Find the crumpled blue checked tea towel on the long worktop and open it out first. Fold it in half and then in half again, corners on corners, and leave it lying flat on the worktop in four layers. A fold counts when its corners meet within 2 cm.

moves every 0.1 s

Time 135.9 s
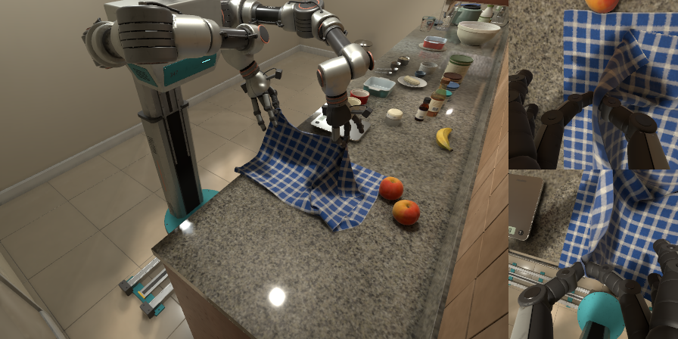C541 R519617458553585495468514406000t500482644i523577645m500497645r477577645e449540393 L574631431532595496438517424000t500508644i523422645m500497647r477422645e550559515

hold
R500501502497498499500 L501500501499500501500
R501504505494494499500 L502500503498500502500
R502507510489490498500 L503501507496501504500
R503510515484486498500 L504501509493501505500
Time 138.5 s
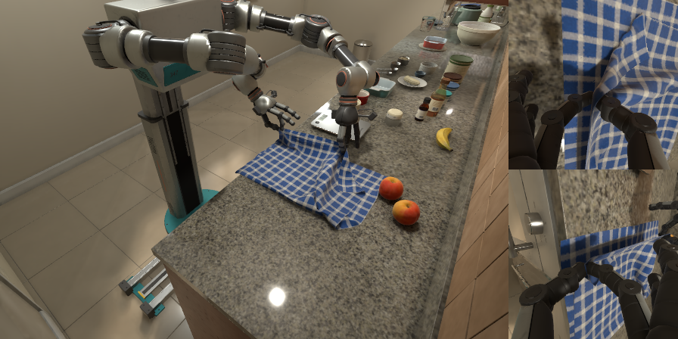C541 R529651486563570467557429458000t500484643i523577645m500497645r477577645e483563437 L581648447500592460439469427000t500508644i523422645m500496647r477422645e564579550

R498508506e500515498 L499503504501500499500
R498510508e500517501 L498504507
R499513509 L497506508501500499500
R499515509 L496508508502500499500
R500513507e500515503 L498507506502500498500
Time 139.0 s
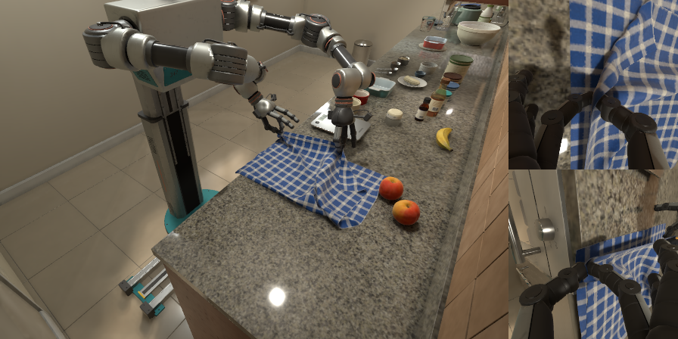C541 R529657490563570467557429458000t500484643i523577645m500497645r477577645e483571439 L579651451502593462439471426000t500508644i523422645m500496647r477422645e564579553

R501511504e499515501 L499507504502500498500
R500508501e498513497 L500505501
R500506501e497514494 L500503500
Re498508496 L500502500501500500500
hold
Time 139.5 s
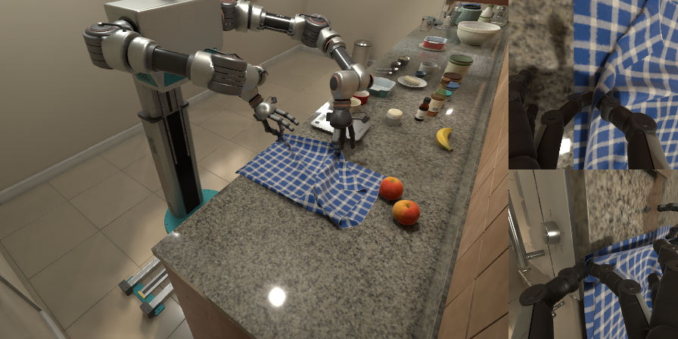C541 R529660491563571467557430458000t500484643i523577645m500497645r477577645e482578439 L579653452504593464438474426000t500508644i523422645m500496647r477422645e564579553

hold
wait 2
Ri500501500m500461464 L501499501t500470480m500545460
R501500501t500518491i500507497m500474478r500507497 Lt500480488i500493497m500533475r500494497
R501499503t500501499i500514492m500504496r500517491 L502499502t500503498i500484491m500503494r500484491
R501499503t500489502i500519488m500527501 L502499502t500519501m500480499r500482489
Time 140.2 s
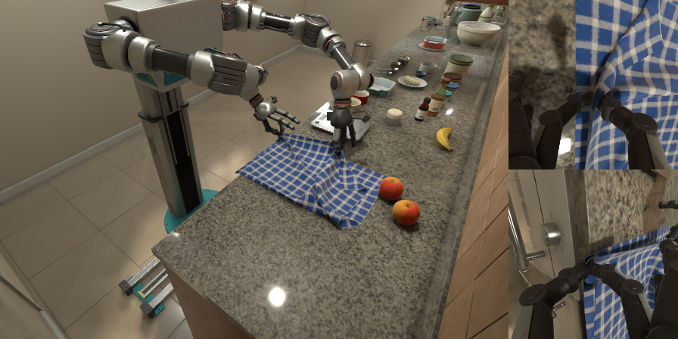C541 R530660492563571467557430457000t500485643i523583643m500498645r477584643e482578439 L580653452504593464438474426000t500508644i523417643m500496647r477417642e564579553

R501499503t500485503i500514491m500531502r500515490 L502499503t500522501i500484490m500476499r500483489
R501498502t500484503i500512491m500530502r500509493 L502499502t500523501i500488491m500474500r500487491
R500498501t500492501i500508493m500514501r500507494 L501499501t500512501i500490492m500487501
R500498500i500506495m500503500r500506495 L500499501t500504500m500496500
R499498500 Lm500502501
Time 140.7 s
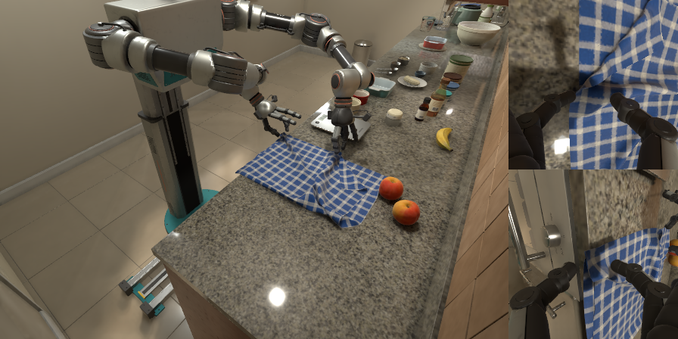C541 R530659493563571467557430457040t500471645i523602630m500529646r477601630e483578439 L581652453504593464438474426041t500530645i523398629m500471646r477399630e565579554

R499498501 L501499501i500499499
R498498502 L501497502t500499500r500498498
R496497503 L502493503
R493497505 L503489505
R490497507 L504485507500501500500
